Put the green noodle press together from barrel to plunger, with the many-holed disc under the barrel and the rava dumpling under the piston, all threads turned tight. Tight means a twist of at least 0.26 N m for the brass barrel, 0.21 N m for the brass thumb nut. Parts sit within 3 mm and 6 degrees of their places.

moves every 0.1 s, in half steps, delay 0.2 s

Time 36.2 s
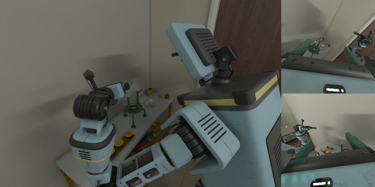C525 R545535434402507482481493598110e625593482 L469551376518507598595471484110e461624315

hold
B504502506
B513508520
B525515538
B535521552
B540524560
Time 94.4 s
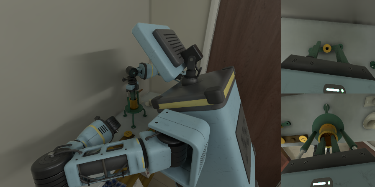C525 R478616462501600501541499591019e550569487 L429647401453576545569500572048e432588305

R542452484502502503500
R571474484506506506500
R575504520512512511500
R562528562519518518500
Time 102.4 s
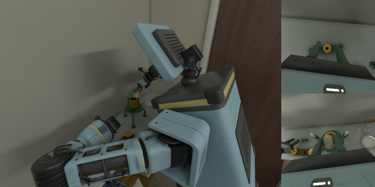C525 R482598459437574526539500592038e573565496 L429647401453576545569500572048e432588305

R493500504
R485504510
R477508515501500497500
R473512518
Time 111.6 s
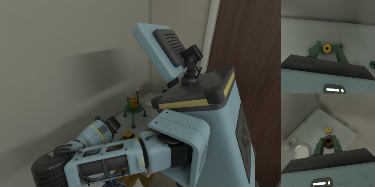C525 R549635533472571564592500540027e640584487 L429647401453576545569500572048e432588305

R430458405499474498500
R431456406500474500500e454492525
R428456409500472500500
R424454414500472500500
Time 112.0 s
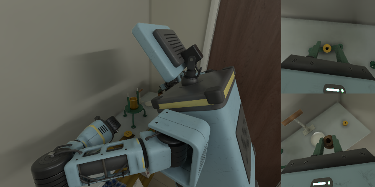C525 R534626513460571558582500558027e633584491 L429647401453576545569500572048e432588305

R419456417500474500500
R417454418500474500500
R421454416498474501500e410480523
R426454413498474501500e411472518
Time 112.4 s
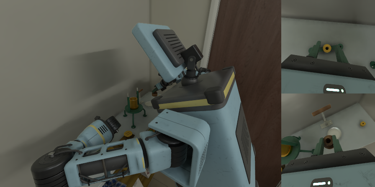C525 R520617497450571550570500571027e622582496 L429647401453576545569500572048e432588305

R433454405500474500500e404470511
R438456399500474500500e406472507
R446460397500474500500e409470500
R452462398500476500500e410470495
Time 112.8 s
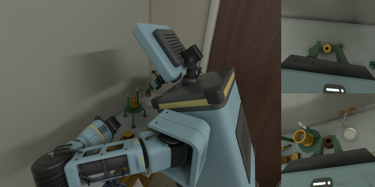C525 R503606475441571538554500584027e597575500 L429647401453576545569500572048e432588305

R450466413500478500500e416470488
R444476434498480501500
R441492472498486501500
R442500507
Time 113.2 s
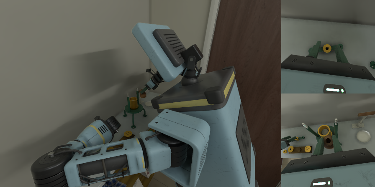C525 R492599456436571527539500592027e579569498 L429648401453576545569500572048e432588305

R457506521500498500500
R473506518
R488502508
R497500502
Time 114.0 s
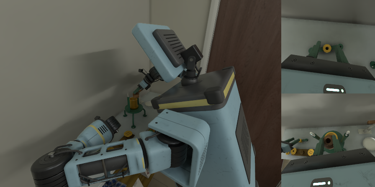C525 R482600458435571525536500593027e573571497 L429647401453576545569500572048e432588305

R477510515501500502500
R475514517
R482516512
R490516507e501504502
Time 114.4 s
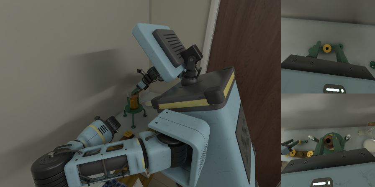C525 R478602461434571526536500593027e572573497 L429647401453576545569500572048e432588305

R498518504
R501518502
R500522500
R500522500
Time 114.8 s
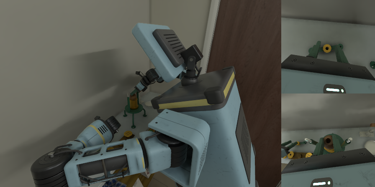C525 R477606462434571526536500593027e572575497 L429647401453576545569500572048e432588305

R500522500
R500518500
R500512500
hold
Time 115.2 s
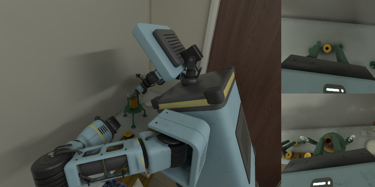C525 R477611462434571526536500593027e572577497 L429647401453576545569500572048e432588305

hold
R500500500500500500510
hold
hold
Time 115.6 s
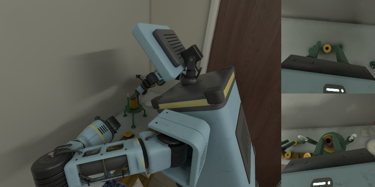C525 R477611462434571526536500593036e572578497 L429647401453576545569500572048e432588305

hold
hold
hold
R509496496 L500506500
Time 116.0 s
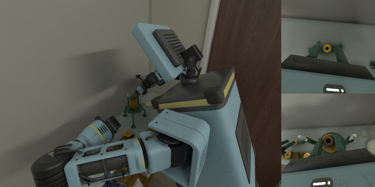C525 R477611462434571526536500593037e572578497 L429647401453576545569500572048e432588305

R521490491 L499514503
R539482486 L501522504
R553476482e529478505 L501526504
R564474481501498497500 L499526503
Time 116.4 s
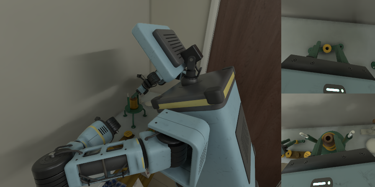C525 R480610461434571526536500593037e573577498 L429649401453576545569500572048e432588305

R573476490501494494508 L501524502
R569494521504488488500 L503522501
R563514556507482481500 L500514500500500500493
R554530579507476478500 L498508501
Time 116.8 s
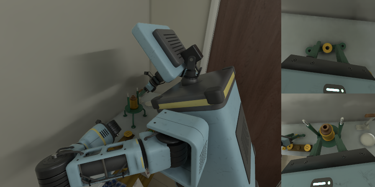C525 R496605460436573524532497595045e586573500 L429655402453576545569500572048e432592307

R548536588507472478500e595512495
R546538592508472476500 L500500500500500500493
R546536592508472476500
R544538593508472476500 L500500500500500500493
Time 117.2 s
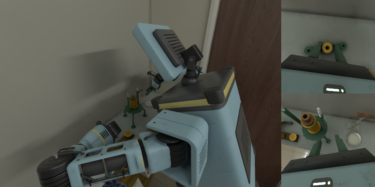C525 R506612478445582517512488598045e606576500 L429656402453576545569500572034e432593307

R546540595509470477500
R547538593507470478500 L500500500500500500493
R546538592506470477500
R546538592506470477500
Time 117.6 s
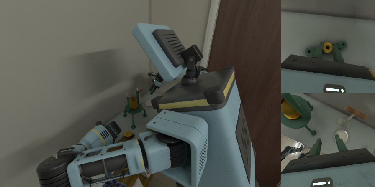C525 R515619495455589512491483598045e615579498 L429656402453576545569500572030e432593307

R544538593505470478500e506500498
R547536593505470478500
R546534595506468480500
R546538592505468478500
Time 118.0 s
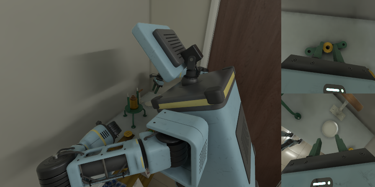C525 R526628518470595506464484592045e617580498 L429656402453576545569500572030e433592307

R546536592503470479500
R546536592503470479500
R546536592503468479500
R545538590501468480500
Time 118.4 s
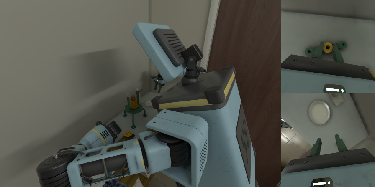C525 R536636538485599502442490581045e611582499 L429656402453576545569500572030e433592307

R541542583500472481500e439504509
R529550562502480484500
R516552539503486491500
R508544519502492496500
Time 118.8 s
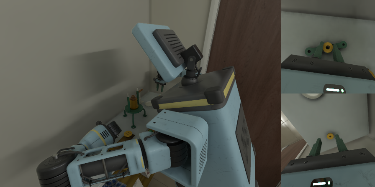C525 R544645555498600499427499568045e600584501 L429656402453576545569500572030e432593306

R503530508
R499514503
hold
hold
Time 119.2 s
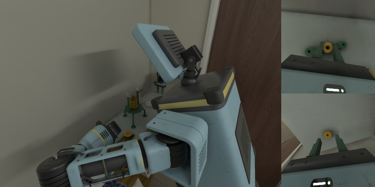C525 R545652557500600500424500565045e597587501 L429656402453576545569500572030e432593306

L500490500
L501478502e499484503
L506456506e498474504
L519440511e497472509
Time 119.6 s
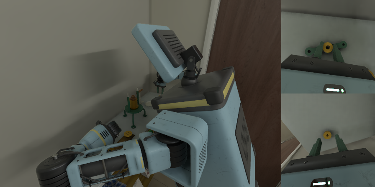C525 R545652557500600500424500565045e597587501 L429654402453576545569500572030e432591306

L541432523500502500500e494472528
L559426535501504502500e494470549
L572426544e494468567
L577426548500504500500e498466580
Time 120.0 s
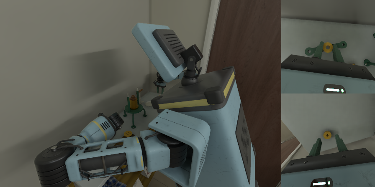C525 R545652557500600500424500565045e597587501 L437641406454576546570500571030e431585312

L576428550500504500500e502462583
L575426551500504500500e510458587
L572424555500504500500e515452588
L571428556500506500500e522454588
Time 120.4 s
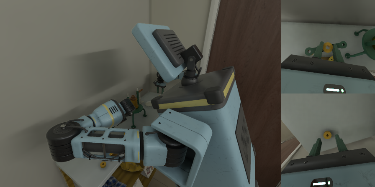C525 R545652557500600500424500565045e597586501 L453625417455576547572500569030e432577330

L568424560e527452585
L564422561502504499500e534454581
L562424562502506499500e540452575
L561424563
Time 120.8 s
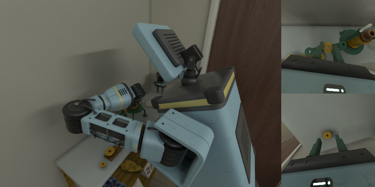C525 R545652557500600500424500565045e597586501 L468609429456576548574500567030e437567348

L558422567501504502500
L557424568500504500500
L551426567502506499500
L541434566
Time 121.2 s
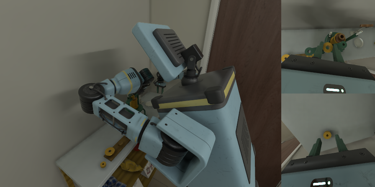C525 R545652557500600500424500565045e597586501 L481593443458576549577500564030e448557364

L516458561501504502500
L493484555
L479504538
L482510519
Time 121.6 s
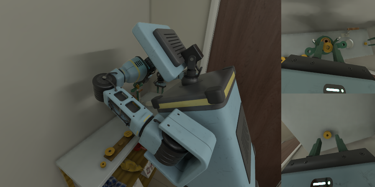C525 R545652557500600500424500565045e597586501 L485584457459576551578500562030e456553372

L490506507
hold
hold
hold
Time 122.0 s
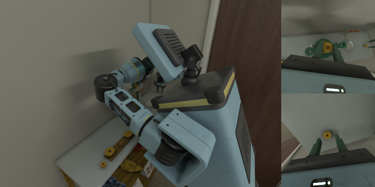C525 R545652557500600500424500565045e597586501 L483585459460576551578500562030e456555373

L492504503500504500500
L486506507500506500500
L480512513500508500500
L479514516500510500500
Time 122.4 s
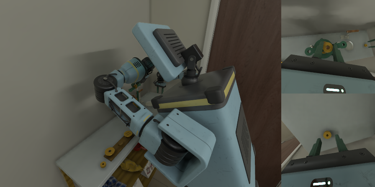C525 R545652557500600500424500565045e597586501 L481586460461576552580500560030e455556372

L485516510500508500500
L493516504
L498516501
L500516500
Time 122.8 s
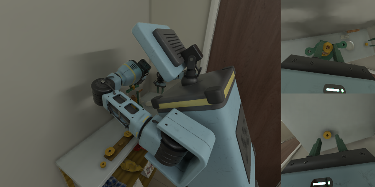C525 R545652557500600500424500565045e597586501 L478589462464576554583500556030e453559371

L500514500
L500510500
L500504500
hold
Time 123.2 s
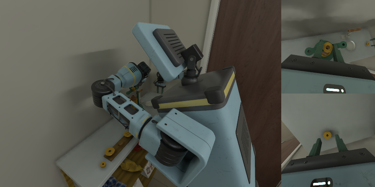C525 R545652557500600500424500565045e597586501 L478592463464576554583500556030e452560372

hold
L502504499
L502512499
L500520500
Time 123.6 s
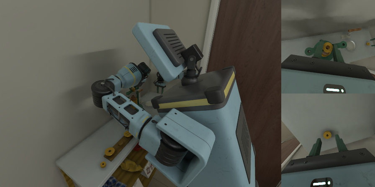C525 R545652557500600500424500565045e597586501 L478593463463576554583500556030e452561372

L500524500
L500522500
L499514498e499500498
L499506498
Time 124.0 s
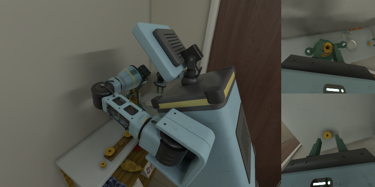C525 R545652557500600500424500565045e597586501 L478598463464576554583500556030e452563372

hold
hold
R500500500
L503504501499500498512
